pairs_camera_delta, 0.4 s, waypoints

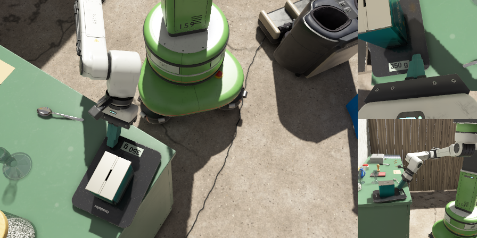R -180 59 937, -22 81 54, -92 -36 16, 0. Camera 917, 0 -41 -91

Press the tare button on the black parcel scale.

position x=+0 y=-8 z=-18 rotation rx=+0.3 ry=+0.0 rz=+0.0 grip=+40
